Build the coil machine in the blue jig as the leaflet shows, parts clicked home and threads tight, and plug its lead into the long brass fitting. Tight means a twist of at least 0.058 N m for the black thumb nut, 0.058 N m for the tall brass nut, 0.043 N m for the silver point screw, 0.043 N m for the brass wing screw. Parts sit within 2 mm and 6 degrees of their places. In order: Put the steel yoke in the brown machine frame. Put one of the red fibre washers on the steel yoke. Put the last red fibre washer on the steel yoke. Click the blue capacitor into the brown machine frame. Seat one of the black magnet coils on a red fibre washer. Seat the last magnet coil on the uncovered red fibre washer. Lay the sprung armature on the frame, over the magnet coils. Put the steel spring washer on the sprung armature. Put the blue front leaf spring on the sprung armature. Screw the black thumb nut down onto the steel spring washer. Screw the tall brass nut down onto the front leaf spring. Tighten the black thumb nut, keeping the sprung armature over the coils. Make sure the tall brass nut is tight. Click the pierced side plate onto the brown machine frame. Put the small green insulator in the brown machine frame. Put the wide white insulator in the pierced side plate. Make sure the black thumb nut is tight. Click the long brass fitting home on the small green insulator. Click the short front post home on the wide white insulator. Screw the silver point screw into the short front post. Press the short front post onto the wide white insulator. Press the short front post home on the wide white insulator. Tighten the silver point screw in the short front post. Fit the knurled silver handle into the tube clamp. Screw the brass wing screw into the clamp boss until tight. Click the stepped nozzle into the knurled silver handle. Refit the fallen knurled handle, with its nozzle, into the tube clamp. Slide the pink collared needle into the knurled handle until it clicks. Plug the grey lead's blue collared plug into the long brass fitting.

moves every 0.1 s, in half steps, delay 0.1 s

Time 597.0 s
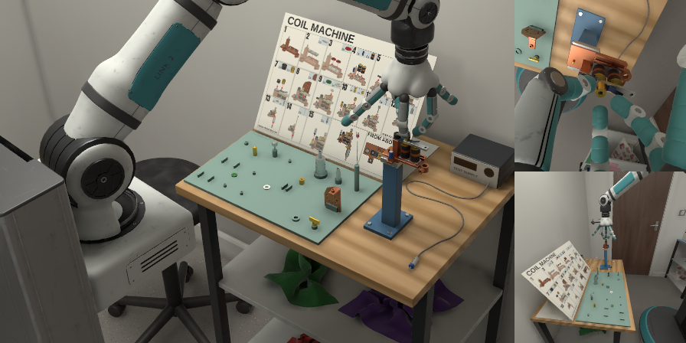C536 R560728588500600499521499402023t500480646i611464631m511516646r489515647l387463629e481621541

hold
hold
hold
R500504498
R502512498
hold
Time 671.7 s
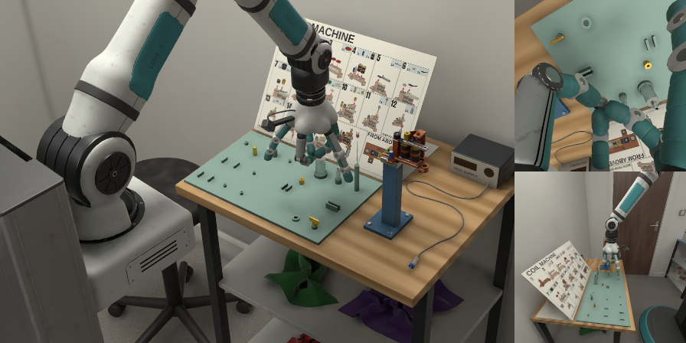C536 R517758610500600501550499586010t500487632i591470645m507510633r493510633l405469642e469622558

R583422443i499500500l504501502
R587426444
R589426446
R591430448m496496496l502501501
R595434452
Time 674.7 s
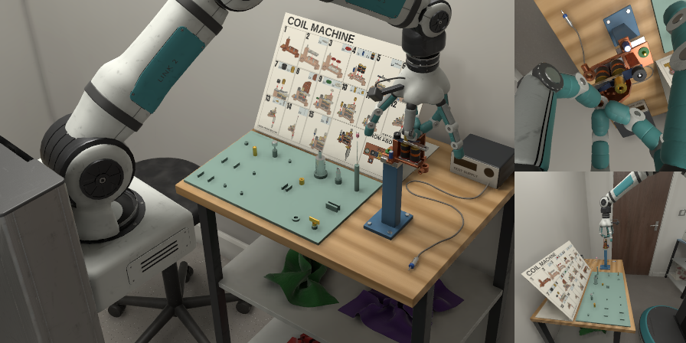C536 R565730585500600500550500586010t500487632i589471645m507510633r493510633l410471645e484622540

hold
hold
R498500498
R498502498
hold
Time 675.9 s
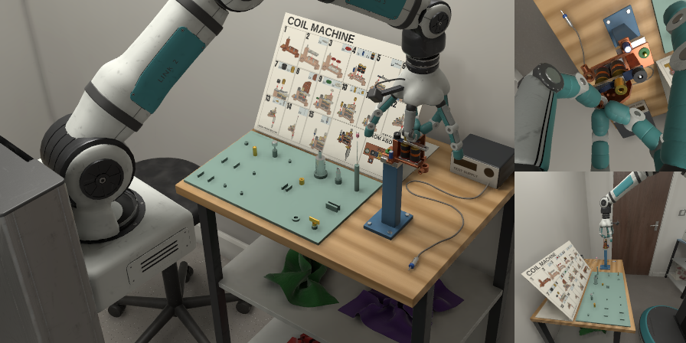C536 R565730585500600500551500586010t500487632i589471645m507510633r492510633l411471645e484623540

Rm501501500
Rt500498500m501501500r499501500
R500498498t500496500i510497495m503504500r497503500l489497494
Rt500495500i514496492m503505500r496504500l486495492
Ri516495490m503504500r497504500l484495490
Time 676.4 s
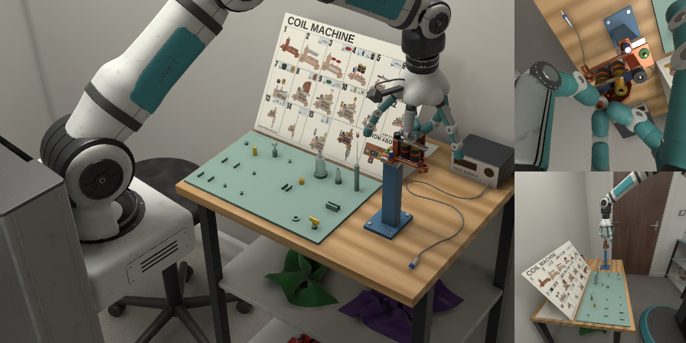C536 R565730585500600500551500586017t500483632i596468641m510513633r490513633l403468641e484623540

Ri514496490l487496490
Ri510497492l490497492
Ri507498494
Rl496499497
Rl498499498
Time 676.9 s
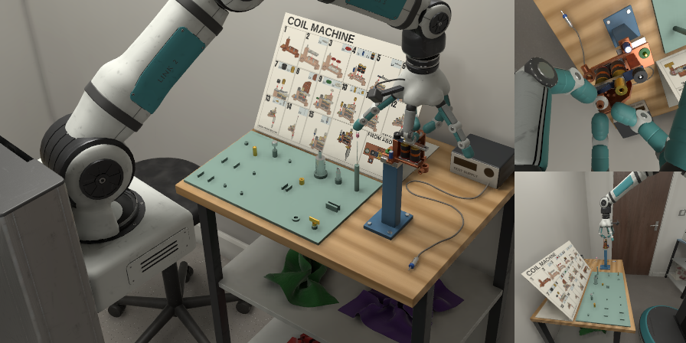C536 R565730585500600500551500586022t500481632i612464630m511515633r489516633l388464630e484623540

hold
hold
R498480498
R498462498
R498450498
R498454498
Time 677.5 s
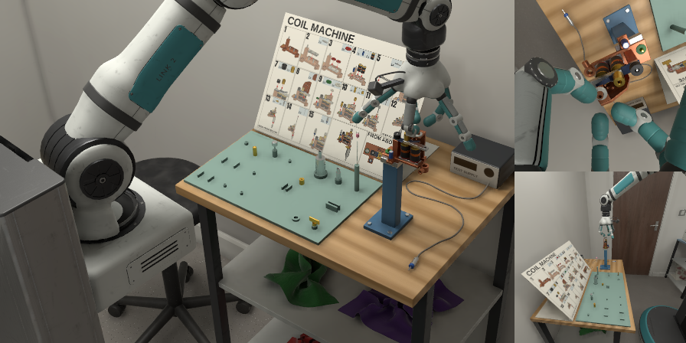C536 R565724585500600500551500586022t500481632i612464630m511515633r489516633l388463629e482620539

R500468498
hold
hold
hold
Rt500497503m502502503r499502503
Rt500482512m510514512r490514512
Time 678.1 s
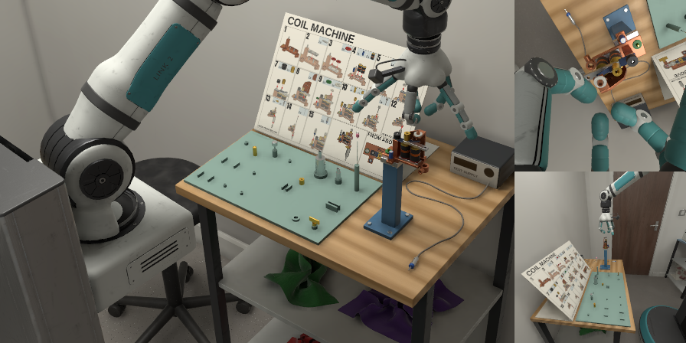C536 R565720585500600500551500586022t500481632i612464630m511515633r489516633l388463629e482619538

Rt500462517m525535517r475535517
Rt500441512m534547512r466547512
Rt500449503m531543502r469543502
Rt500466497
Rm509513496r491513496
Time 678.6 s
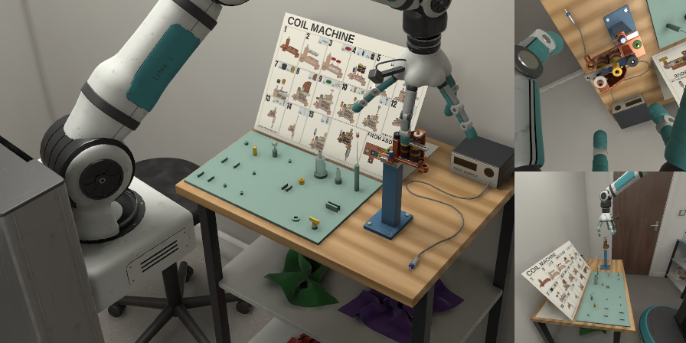C536 R565720584500600500551500586145t500418649i612464630m547565649r453565649l388463629e482619538

Rt500495498r496505498
hold
R498494498t500504500m498497500r502497500
R498486498500498500500t500508500m496494500r505494500
R494484502500492500500t500511500m494491500r506491500
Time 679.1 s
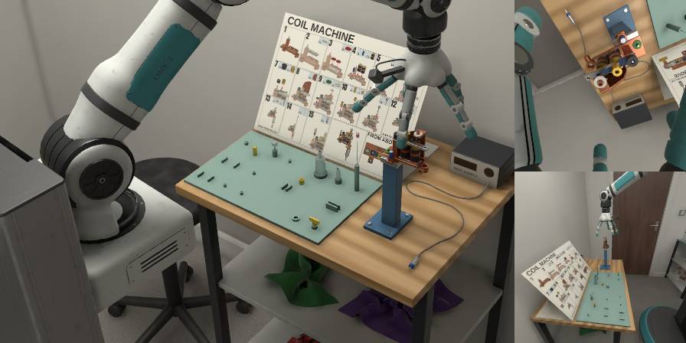C536 R565720584500600500550500586158t500412647i612464630m551570647r449570647l388463629e481619538

R488488507500486500500t500511500m494491500r506491500
R485496511500480500500t500508500m494491500r506491500
R483502511500478500500t500506500m494491500r506492500
R483508511500476500500t500505500m493491500r507491500
R483510511502472500500t500506500m493491500r507491500
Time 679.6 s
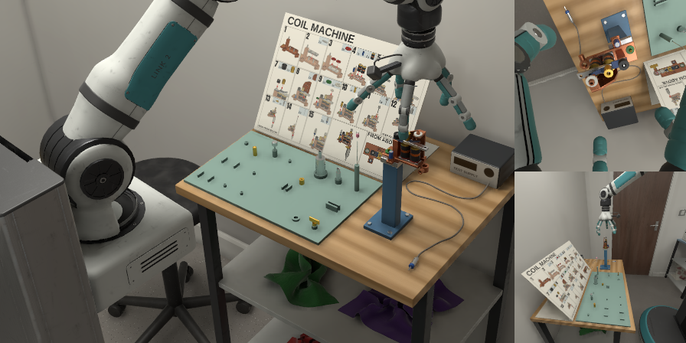C536 R562719587500600500536500593126t500427647i612464630m541557647r458557647l388463629e479618539

R483512511502470500500t500507500m493491500r507491500
R483514511500472500500t500508500m493491500r507491500
R485516509500472500500t500508500m493491500r507491500
R487514509500474500500t500508500m493490500r507490500
R488514507500478500500t500508500m493490500r507490500
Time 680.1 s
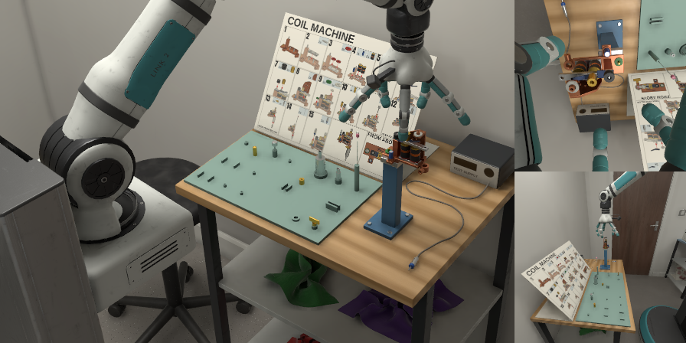C536 R558723590500600500510500599097t500438647i612464630m531543647r469543647l388463629e479618541

R490516505500482500500t500508500m493490500r507490500
R492516503500486500500t500509500m493490500r507490500
R494514500500490500500t500510500m493490500r507490500
R498512498502494500500t500511500m493490500r507490500
R500510498t500511500m493490500r507490500
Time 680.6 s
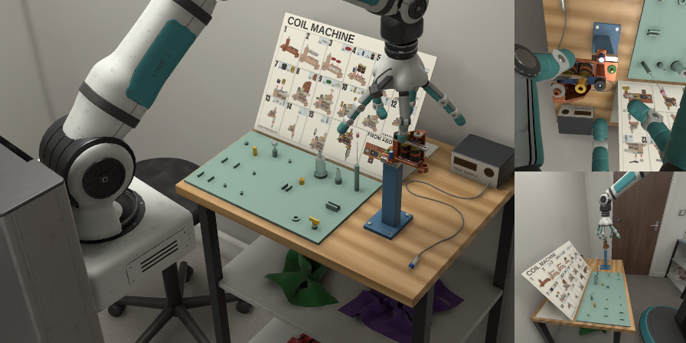C536 R556727592500600500497500600067t500450647i612464630m522530647r478531647l388463629e479619542

R500506498t500511500m493490500r507490500
R498502498t500511499m493490499r507490499
R498500498t500511499m496495499r504495499
Rt500511500m497496500r503496500
Rt500511500
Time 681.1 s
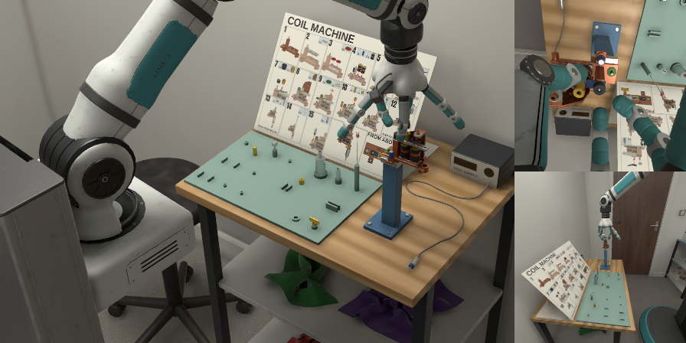C536 R556729592500600501496499600032t500469646i612464630m512517647r488517647l388463629e479619542

Rt500509500m500499500r500499500
Rt500508496i499500502m495493496r505493496l502501502
Rt500501500i501500500m499499500r501499500l499500500
Rt500502501
Rt500507497i498501502m497496497r503496497l502501502
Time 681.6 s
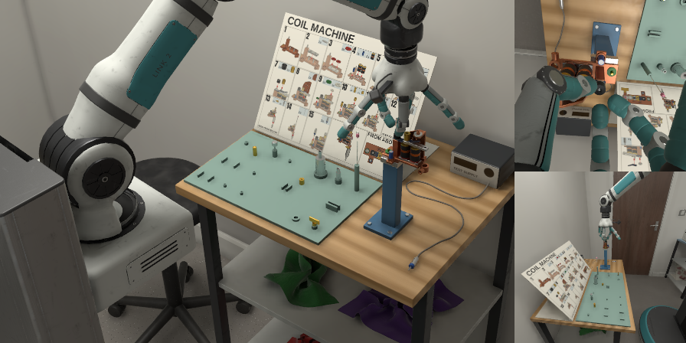C536 R556729592500600501496499600017t500481645i612464630m509512645r491512645l388464630e479619542

Rt500500501i500499500m501502500r499501500l500501500
Rt500501500i501499499m500500499r500500499l500500499
R500500498t500497502m503504502r497504502l498499499
R500510498
R500520498
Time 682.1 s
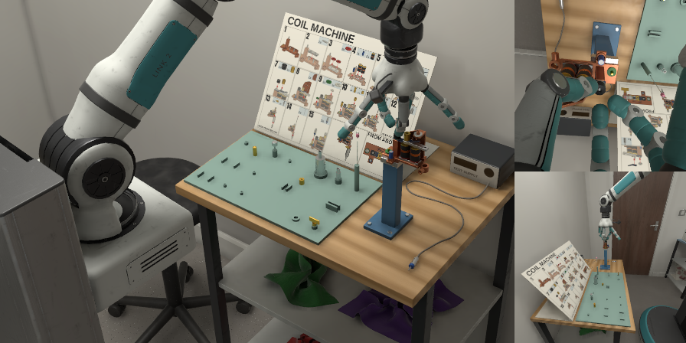C536 R556729592500600501496499600018t500482646i612463630m510513645r490513645l388464629e479619542

R500520498
R500512498
hold
hold
R498498498
